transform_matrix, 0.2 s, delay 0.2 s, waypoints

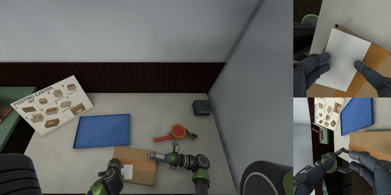R 268 -26 256, 23 89 -40, 7 -43 -90, 26, tips 0 -22 145, 12 21 147, -12 21 147. L 211 158 122, 0 -1 -100, 96 27 0, 44, tips 0 31 146, 12 -30 146, -12 -30 147. Base. Head 0 55. Camera 102 0 1018, 57 0 -82, 0 -100 0
right matrix: 0.972 0.067 0.227 0.268 -0.177 -0.428 0.886 -0.026 0.157 -0.901 -0.404 0.256; gripper: 0.026; thumb: 0.000 -0.022 0.145; index: 0.012 0.021 0.147; middle: -0.012 0.021 0.147
left matrix: -0.275 0.961 -0.002 0.211 0.961 0.275 -0.009 0.158 -0.008 -0.004 -1.000 0.122; gripper: 0.044; thumb: 0.000 0.031 0.146; index: 0.012 -0.030 0.146; middle: -0.012 -0.030 0.147
base: 0.000 0.000 0.000
head: 0.001 0.960

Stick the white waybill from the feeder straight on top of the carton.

right matrix: 0.972 0.067 0.227 0.269 -0.177 -0.428 0.886 -0.025 0.156 -0.901 -0.404 0.256
left matrix: -0.221 0.975 -0.001 0.214 0.975 0.221 -0.005 0.176 -0.005 -0.002 -1.000 0.124; gripper: 0.047; thumb: 0.000 0.034 0.146; index: 0.012 -0.030 0.147
head: 0.003 0.960
